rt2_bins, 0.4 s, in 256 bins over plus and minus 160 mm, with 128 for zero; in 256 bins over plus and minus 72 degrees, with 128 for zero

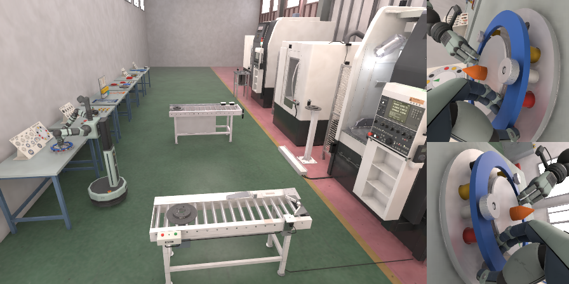R 523 -118 886, 31 16 -94, -28 96 7, 29, tips 13 19 104, 20 60 105, 5 61 105, -8 34 55. L 456 107 889, 34 3 -94, -28 96 -7, 29, tips 13 -18 104, 20 -60 105, 5 -61 105, -8 -34 55. Base. Camera -1159 3189 2307, -11 -91 -41, -99 12 1

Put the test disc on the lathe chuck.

0 127 128 127 128 128 128 159 128 120 130 128 131 129 129 130 130 128 128 129 128 129 127 128 128 128 156 128 135 129 128 125 129 128 125 128 128 128 129 128 128 128
